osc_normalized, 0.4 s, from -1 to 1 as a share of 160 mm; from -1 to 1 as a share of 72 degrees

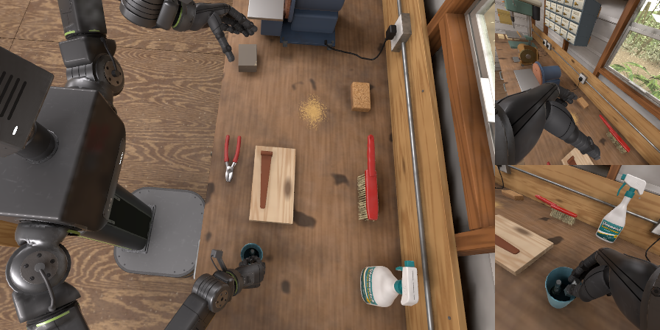R 469 -146 72, -3 40 -92, 100 7 0, 3, tips 12 29 104, 20 42 105, 6 46 106, -8 36 47, -18 35 43. L 406 260 494, 72 -40 -58, -37 -91 17, 81, tips 13 10 103, 18 -89 104, 3 -89 105, -11 -90 102, -24 -88 86. Camera 458 -198 1020, -3 34 -94, 100 9 0

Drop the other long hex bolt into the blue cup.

[-0.001, 0.013, 0.001, 0.000, 0.000, 0.000, 1.00, 0.000, 0.000, 0.000, 0.000, 0.000, 0.000, 0.000, 0.000, 0.000, 0.000, 0.000, 0.000, 0.000, 0.000, 0.000, 0.000, 0.000, 0.000, 0.000, 0.000, 0.000, -1.00, 0.000, 0.000, 0.000, 0.000, 0.000, 0.000, 0.000, 0.000, 0.000, 0.000, 0.000, 0.000, 0.000, 0.000, 0.000]
